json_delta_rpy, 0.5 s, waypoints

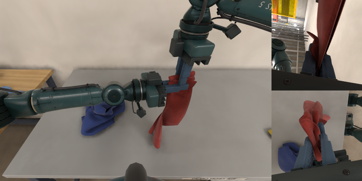R 425 -131 512, 0 0 -100, -98 -18 0, 15. L 424 -143 487, 17 -99 1, 99 17 0, 6. Base. Head 0 41. Camera 113 0 737, 75 0 -66, 0 -100 0

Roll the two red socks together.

{"right": {"position": {"x": 0.6, "y": -3.6, "z": 28.7}, "rotation": {"roll": 0.0, "pitch": -0.1, "yaw": 0.0}, "grip": 0.38}, "left": {"position": {"x": 0.4, "y": 0.2, "z": 0.2}, "grip": 0.00}, "base": {"forward": 0.1, "left": 0.0, "turn_left": 0.0}}
